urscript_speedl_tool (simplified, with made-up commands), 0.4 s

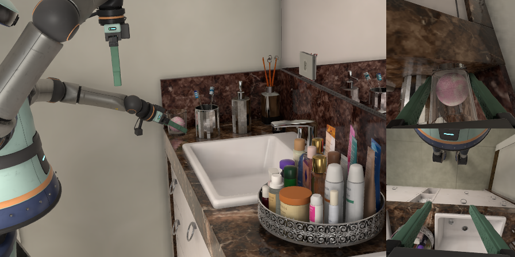R -206 246 1294, 0 100 0, -16 0 99, 80. L -90 575 1920, 67 57 48, -58 1 81, 73. Camera 600, -2 29 96, 100 5 0

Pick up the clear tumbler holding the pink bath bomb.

right: speedl(in_tool([0.000, 0.000, 0.000, 0.00, 0.00, 0.00]), a=5)
right: rq_move(0)
left: speedl(in_tool([-0.074, 0.000, -0.051, 0.00, 0.00, 0.00]), a=5)
left: rq_move(52)
